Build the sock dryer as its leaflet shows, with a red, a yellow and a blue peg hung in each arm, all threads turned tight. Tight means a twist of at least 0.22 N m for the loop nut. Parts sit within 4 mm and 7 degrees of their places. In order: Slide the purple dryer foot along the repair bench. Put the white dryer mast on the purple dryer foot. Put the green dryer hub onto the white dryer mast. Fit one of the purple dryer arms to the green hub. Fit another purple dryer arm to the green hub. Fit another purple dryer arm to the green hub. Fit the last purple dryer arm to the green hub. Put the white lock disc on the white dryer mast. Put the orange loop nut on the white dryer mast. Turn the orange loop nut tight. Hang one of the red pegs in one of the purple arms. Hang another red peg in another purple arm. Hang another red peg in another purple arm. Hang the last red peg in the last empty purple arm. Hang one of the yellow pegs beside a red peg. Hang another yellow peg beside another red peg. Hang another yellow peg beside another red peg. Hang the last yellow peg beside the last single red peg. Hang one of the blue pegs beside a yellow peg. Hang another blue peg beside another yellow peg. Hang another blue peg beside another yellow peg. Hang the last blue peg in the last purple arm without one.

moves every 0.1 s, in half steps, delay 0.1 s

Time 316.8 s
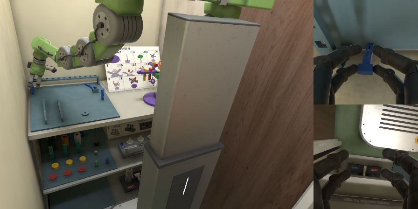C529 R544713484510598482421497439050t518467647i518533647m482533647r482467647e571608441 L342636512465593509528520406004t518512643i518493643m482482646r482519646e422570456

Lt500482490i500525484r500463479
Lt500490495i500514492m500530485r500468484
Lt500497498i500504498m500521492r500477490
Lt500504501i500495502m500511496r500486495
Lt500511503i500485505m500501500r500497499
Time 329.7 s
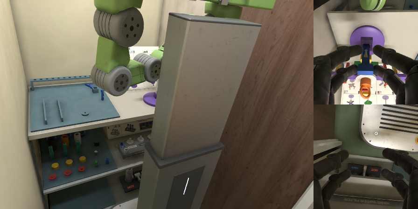C529 R544713484510598482421497439050t518467647i518533647m482533647r482467647e571607442 L536589507489595528410502457019t519519645i518485645m482481646r482519646e499566438

Lt500476488i500532481m500537479r500464479
Li500528483r500464479
Lt500488494i500517490r500464480
Lt500494497i500508496m500528486r500472487
Lt500501500i500499501m500519492r500481493
Lt500508503i500490505m500510497r500491497
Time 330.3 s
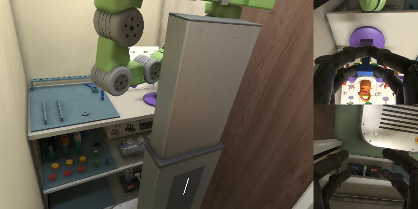C529 R544713484510598482421497439050t518467647i518533647m482533647r482467647e571607442 L536589507489595528410502457000t519509641i518498639m482482645r482518645e499567438

Lt500512504i500484507m500502500r500498500
L498504498t500509503i500487505m500503499r500496499
L498518498t500494497i500507496m500519492r500481492
L498534498t500480491i500527485m500533483r500467483
L498546498t500477489i500531481m500537479r500463479e497526494
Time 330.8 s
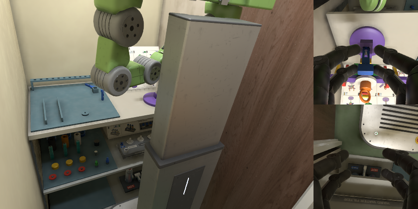C529 R544713484510598482421497439050t518467647i518533647m482533647r482467647e571607442 L536591507489595528410503457016t519518644i518486644m482481646r482519646e498568437

L500548498t500486493i500520488m500536480r500464480e493520491
L500538498500500500500t500492496i500511494m500531484r500469484
L498520498t500498500i500502500m500522491r500478491
L498508498t500505503i500493504m500512496r500488496
Lt500512504i500484506m500502499r500498499
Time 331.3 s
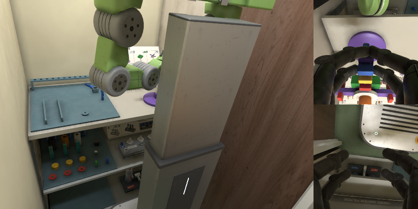C529 R544713484510598482421497439050t518467647i518533647m482533647r482467647e571608442 L536601507489595528410502457000t519509641i518498639m482482645r482518645e497573436

Lr500498500
Lt500501500i500498500m500512496r500488496
Lt500485494i500520490m500527488r500474488
Lt500476488i500532481m500537479r500463479
Lt500481491i500526485m500536480r500464480
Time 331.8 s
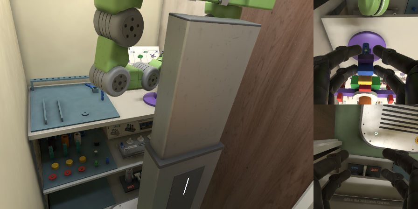C529 R544713484510598482421497439050t518467647i518533647m482533647r482467647e571608442 L536601507489595528410502457000t519510642i518496640m482482645r482518645e497573436

Lt500491496i500512494m500531484r500468484
Lt500498499i500503499m500523490r500477490
Lt500504501i500494503m500513495r500486495
Lt500511503i500485506m500503499r500497499
Lt500511504i500484506m500502500r500498500
Lt500503502i500496502m500510497r500490497
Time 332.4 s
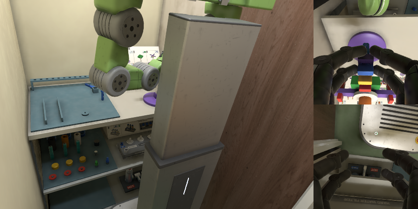C529 R544713484510598482421497439050t518467647i518533647m482533647r482467647e571608442 L536601507489595528410502457015t519517644i518487644m482481646r482519646e497573436

Lt500487495i500517492m500525489r500475489
Lt500476488i500532481m500537479r500463479
Lt500480490i500527484r500464480
Lt500488493i500517490m500535480
Lt500495497i500508496m500527487r500473487
Lt500501500i500499501m500518493r500482493
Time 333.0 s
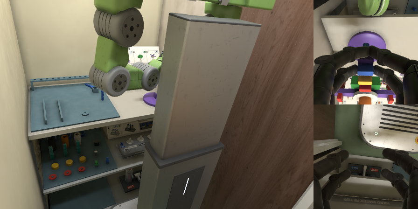C529 R544713484510598482421497439050t518467647i518533647m482533647r482467647e571608442 L536601507489595528410502457000t519509641i518498639m482482645r482518645e497573436

Lt500508503i500490505m500508498r500492498
Lt500512505i500483507m500502500r500498500
Lt500510504i500486506
Lt500495498i500507497m500518493r500482493
Lt500480491i500527486m500532484r500468484
Lt500476488i500532480m500537479r500463479
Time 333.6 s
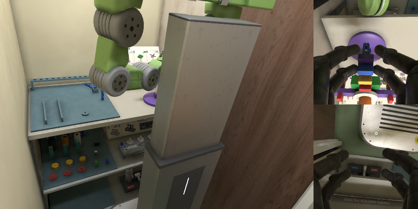C529 R544713484510598482421497439050t518467647i518533647m482533647r482467647e571608442 L536601507489595528410502457011t519516644i518489643m482482646r482518646e497573436

Lt500484492i500521487r500464480
Lt500491496i500512493m500532484r500469484
Lt500497499i500503499m500523490r500477490
Lt500504502i500494503m500514495r500487495
Lt500511504i500485506m500503499r500497499
Lt500512504i500485506m500502500r500498500
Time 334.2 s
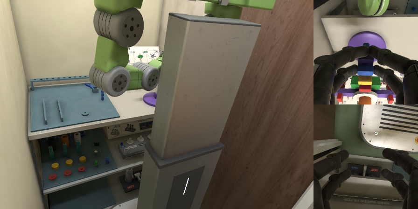C529 R544713484510598482421497439050t518467647i518533647m482533647r482467647e571608442 L536601507489595528410502457003t519512643i518493641m482482646r482519646e497573436

Lt500503501i500496502m500510497r500490497
Lt500487494i500517491m500525489r500475489
Lt500475488i500532481m500537479r500463480
Li500527483
Lt500488494i500517490
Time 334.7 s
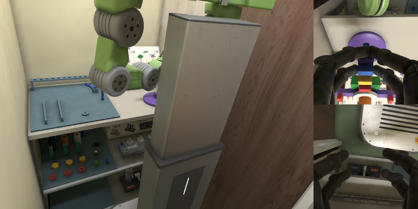C529 R544713484510598482421497439050t518467647i518533647m482533647r482467647e571608442 L536601507489595528410502457000t519508641i518498638m482482645r482518645e497573436

Lt500495497i500508496m500527487r500473487
Lt500502500i500499501m500518492r500482492
Lt500508503i500490505m500508497r500492497
Lt500512504i500484507m500502500r500498500
Lt500510504
Lt500494498i500507497m500518493r500482493
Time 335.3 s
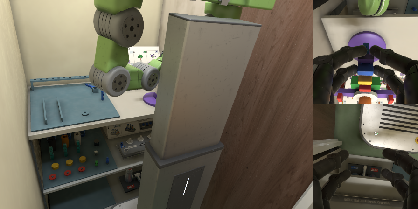C529 R544713484510598482421497439050t518467647i518533647m482533647r482467647e571608442 L536601507489595528410502457009t519515644i518491643m482481646r482519646e497573436

Lt500480491i500526485m500532484r500468484
Lt500476488i500532480m500537479r500463479
Lt500485492i500521487r500464480
Lt500491496i500512494m500532484r500469484
Lt500498499i500503499m500523490r500477490
Lt500504502i500495503m500514495r500487495
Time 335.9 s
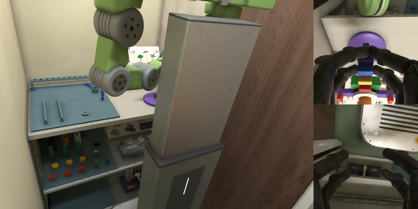C529 R544713484510598482421497439050t518467647i518533647m482533647r482467647e571608442 L536601507489595528410502457000t519509641i518498639m482482646r482518645e497573436

Lt500511504i500486506m500504499r500497499
Lt500511504i500485506m500502500r500498500
Lt500503501i500496502m500510497r500490497
Lt500487495i500517492m500525489r500475489
Lt500476488i500532481m500537479r500463479
